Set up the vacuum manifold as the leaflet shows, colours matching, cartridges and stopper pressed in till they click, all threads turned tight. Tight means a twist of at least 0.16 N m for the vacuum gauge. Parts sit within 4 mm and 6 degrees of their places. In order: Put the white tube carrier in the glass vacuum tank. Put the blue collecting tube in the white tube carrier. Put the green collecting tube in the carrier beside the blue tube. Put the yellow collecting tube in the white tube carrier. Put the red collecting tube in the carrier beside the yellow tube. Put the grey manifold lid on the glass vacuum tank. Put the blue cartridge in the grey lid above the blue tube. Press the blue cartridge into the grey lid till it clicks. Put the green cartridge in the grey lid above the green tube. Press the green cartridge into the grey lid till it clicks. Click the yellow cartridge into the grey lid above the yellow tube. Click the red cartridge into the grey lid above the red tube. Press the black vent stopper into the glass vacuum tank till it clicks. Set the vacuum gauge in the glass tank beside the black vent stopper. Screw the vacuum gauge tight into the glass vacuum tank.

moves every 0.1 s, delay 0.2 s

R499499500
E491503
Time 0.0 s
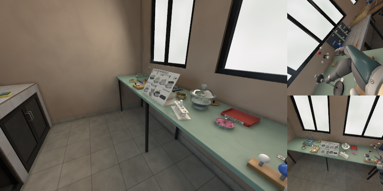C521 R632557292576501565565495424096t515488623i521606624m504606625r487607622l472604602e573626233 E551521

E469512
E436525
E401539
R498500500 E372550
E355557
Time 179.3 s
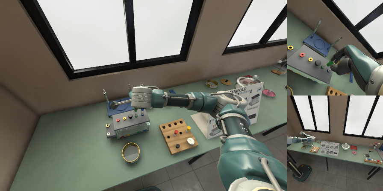C546 R487615348504599510469492595007t515533624i524555626m506555625r490540566l479539560e577579318 E488546

Rt500504501
Rt500504501
Rt500505500
R500504499e502498499
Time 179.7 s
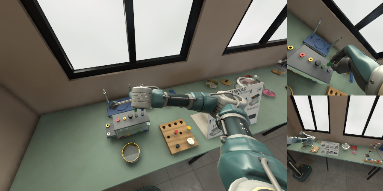C546 R487615348504599510469492595000t515537625i524551626m506550625r490540566l479539560e577579318 E488546

R500509499t500506498i499497499m500498499r500500499l500500499
R500513498t501509497i499495498m500496498r500500497l500500497
R500514498t501510497
R501519497t501509497i498493498m500495498r500500497
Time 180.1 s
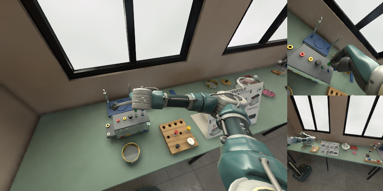C546 R487617349503599510469491595000t515541624i524550626m506550625r490540565l479539559e577579318 E488546

R502523498t501511496i498492497m500494497r500500497l501501498
R502523497l501501498
Rm499495498r500500497l501501498
R501516499i498495498r500500497l500500498
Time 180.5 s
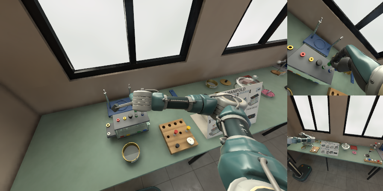C546 R487619350502599512470489595000t515541624i524548625m507548624r490540562l479540556e577581319 E488546

R500511500
R499505500r500501497l500500498
R499498500
R499493500
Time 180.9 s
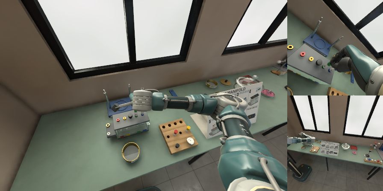C546 R487618349503599510469491595000t515541624i523547625m506548625r490540559l479540553e577580318 E488546

R499490499r500501499l500501498
R498491497t501510496m500496498r500501499
Rt501510496i499497498m500497498
Rr499501499
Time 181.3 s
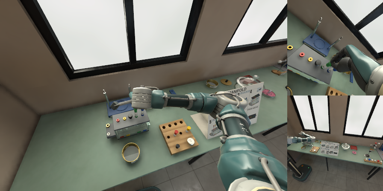C546 R487616348504599510469492595000t515541624i524548625m506548625r490542557l478541551e577579318 E488546

R500500499r499501499
R500499499t501508497i499497499m499497498
R502491499t501506498i499497499m500498498r500501499
R505480498t500502500i499499500m500500499r500501500e506487501
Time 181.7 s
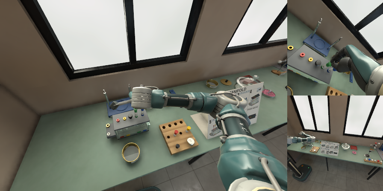C546 R487615348504599510469492595000t515542623i524549625m506549625r490543556l478542551e577579318 E488546

R520479496499502500500t500501500i499500500m500501500r500500502l500499501
R536487493499504500500t500500501i500502500m500502500r500499504l501499503
R549498491498505501500t500493500i501508500m500509501r500497508l501498507
R553507491498505501500t500496500i501506500m500504500r500499505l501499505
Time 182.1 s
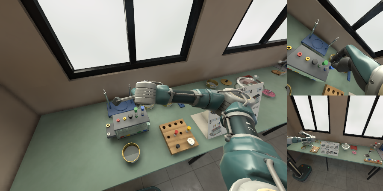C546 R496609347504600509472493596000t515541624i524551625m506551625r490542558l478541552e584574315 E488546

R553513491498505501500t500494500i500507500m500507501l500499503
R551516491498505500500t500499500i499502500m500502500r500500502l500500502
R550517491498505500500t500494500i499506500m500507500r500500502
R550519492499505501500t500489500i500511500m500511500r500500502
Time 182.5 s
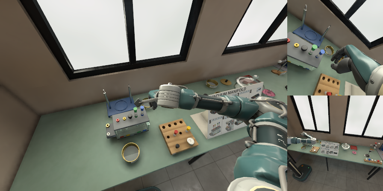C546 R517613344503600506479495598007t515536624i524558625m506558625r490541563l478539557e602572300 E488546

R551520492499505501500r500500502l500500502
R551521492499505501500i500507500
R550522491498505500500r500499501
R549524492498504500500
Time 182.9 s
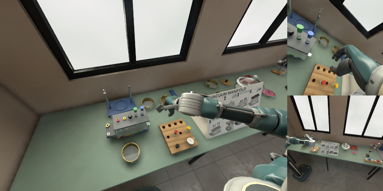C546 R538621341502600504486497599027t515526624i524568625m506568625r490541566l478539559e616564280 E488546

R548526493499504501500
R546528492499505501500
R543531492499505501500
R537535493499504500500
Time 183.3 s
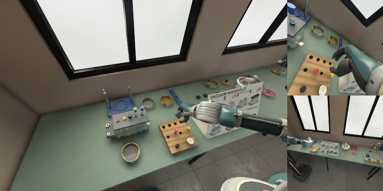C546 R557632339501600501492499600029t515525624i524569625m506569625r490540566l478539560e621554266 E488546

R525533495
R512527497500501500500
R503516499
hold
